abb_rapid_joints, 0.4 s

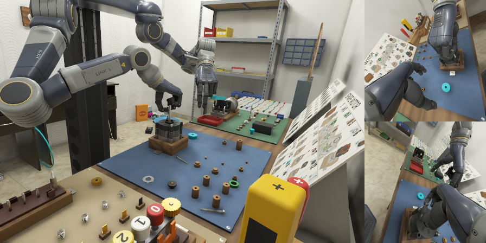R joints 46 44 -91 119 52 -65 -3, 343 23 119, 1 13 -99, 36 93 13, 0, tips 18 37 106, 19 53 108, 6 44 69, -10 41 61, -22 40 55. L joints 66 62 -85 116 73 -69 -11, 410 140 153, 0 0 -100, -56 83 0, 86, tips 15 4 124, 24 -97 125, 7 -97 125, -10 -40 66, -21 -39 59. Torso joints 619. Base. Camera 764 -585 332, -49 82 -32, 85 53 6
T_ROB_R: MoveAbsJ [46.3,43.9,-91.4,118.8,51.8,-65.3,-3.3], vmax, fine, tool0;
T_ROB_R: g_MoveTo 0.0;
T_ROB_R: Set_thumb [17.8,37.1,106.0];
T_ROB_R: Set_index [19.0,53.0,107.7];
T_ROB_R: Set_middle [6.2,43.5,68.6];
T_ROB_R: Set_ring [-10.3,40.8,61.2];
T_ROB_R: Set_little [-21.7,40.4,55.2];
T_ROB_L: MoveAbsJ [65.9,62.2,-85.3,116.1,72.9,-69.3,-10.5], vmax, fine, tool0;
T_ROB_L: g_MoveTo 86.4;
T_ROB_L: Set_thumb [15.2,4.3,124.1];
T_ROB_L: Set_index [24.0,-97.2,125.3];
T_ROB_L: Set_middle [6.6,-96.9,125.3];
T_ROB_L: Set_ring [-9.6,-40.0,66.0];
T_ROB_L: Set_little [-21.0,-39.2,59.5];
Set_torso [619.4];
Set_base [0.0,0.0,0.0];

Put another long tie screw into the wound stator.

T_ROB_R: MoveAbsJ [48.8,42.0,-94.9,117.3,50.2,-62.9,-5.5], vmax, fine, tool0;
T_ROB_R: g_MoveTo 0.2;
T_ROB_R: Set_thumb [18.1,38.6,104.8];
T_ROB_R: Set_index [19.4,51.4,107.3];
T_ROB_R: Set_middle [6.1,43.5,69.1];
T_ROB_R: Set_ring [-10.4,40.9,61.1];
T_ROB_R: Set_little [-20.9,39.6,55.9];
T_ROB_L: Set_thumb [15.3,4.7,124.1];
T_ROB_L: Set_index [24.0,-97.4,125.3];
T_ROB_L: Set_ring [-9.7,-40.0,66.2];
T_ROB_L: Set_little [-21.5,-39.2,59.1];
Set_base [0.1,0.1,0.0];
